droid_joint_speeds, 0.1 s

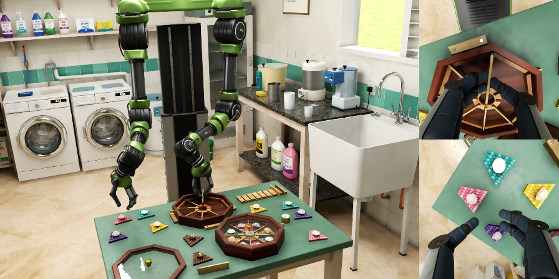R joints 7 2 84 -36 -104 -68, 431 -329 921, 0 0 -100, 54 84 0, 35, tips 0 -27 145, 12 25 147, -12 25 147. L joints -49 -1 82 -32 -105 -54, 336 19 883, 0 0 -100, 19 98 0, 0, tips 0 8 144, 12 -7 146, -12 -8 146. Torso joints 834. Base. Camera 2063 -218 1747, -93 15 -33, 17 98 -4

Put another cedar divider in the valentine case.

[0.00, 0.00, 0.00, 0.00, 0.00, 0.00, 0.72, 0.000, 0.000, 0.000, 0.000, 0.000, 0.000, 0.000, 0.000, 0.000, -0.01, 0.02, -0.16, 0.02, 0.12, 0.09, 1.00, 0.000, 0.000, 0.000, 0.000, 0.000, 0.000, 0.000, 0.000, 0.000, 0.000, 0.000, 0.000, 0.00]
